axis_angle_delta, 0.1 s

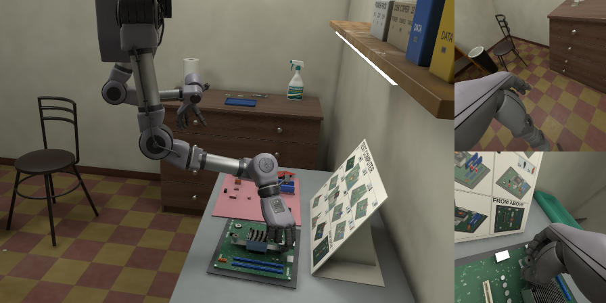R 432 -431 49, 0 0 -100, 34 -94 0, 27, tips 15 26 125, 22 67 126, 5 68 125, -11 40 66, -27 38 60. L 219 359 139, 39 3 -92, 69 -67 27, 96, tips 15 12 123, 26 -105 124, 5 -106 125, -16 -106 122, -40 -102 103. Base. Camera 143 -1356 713, 12 92 -38, 99 -11 4

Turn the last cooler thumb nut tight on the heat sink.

right position: 0.1 0.1 0.0; gripper: 2.0; thumb: 0.0 0.5 0.0; index: 0.0 -0.5 0.0; middle: 0.0 -0.3 0.1; ring: 0.0 0.0 0.0; little: 0.0 0.0 0.0
left position: 0.0 0.0 0.0
base: 0.0 0.0 0.0
